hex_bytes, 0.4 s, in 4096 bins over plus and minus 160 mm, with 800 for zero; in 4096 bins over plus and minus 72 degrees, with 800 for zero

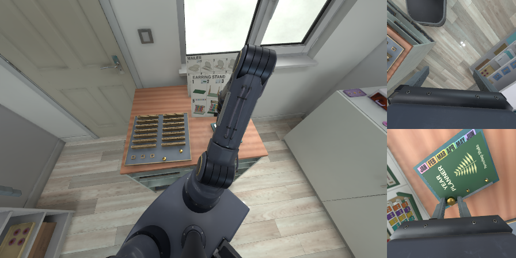R 170 685 509, 0 100 0, -23 0 -97, 30. L -608 455 18, 0 100 0, -69 0 -72, 110. Base. Head -46 56. Camera 756, 0 83 56, 100 0 0

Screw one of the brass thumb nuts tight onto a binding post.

8078007FC80C7FE7FAFFF800800800800800800000800800800800800
